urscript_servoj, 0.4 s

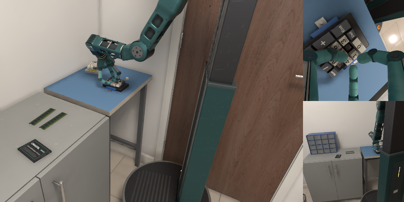R joints 17 20 72 -36 -94 -129, 388 -165 38, -42 10 -90, -17 97 19, 23, tips 0 -22 136, 15 9 134, -17 10 137. Torso joints 764. Base. Camera 43 939 632, 10 -85 -52, -98 -17 9
servoj([0.2958, 0.3444, 1.2490, -0.6228, -1.6326, -2.2469])
rq_move(216)
set_thumb([0.000, -0.022, 0.136])
set_index([0.015, 0.009, 0.134])
set_middle([-0.017, 0.010, 0.137])
set_torso([0.764])
set_base([0.000, 0.000, 0.0000])

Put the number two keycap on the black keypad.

servoj([0.2955, 0.2598, 1.4917, -0.7337, -1.6873, -2.1084])
rq_move(207)
set_thumb([0.000, -0.023, 0.136])
set_index([0.017, 0.010, 0.135])
set_middle([-0.019, 0.011, 0.137])
set_base([0.000, 0.000, -0.0006])
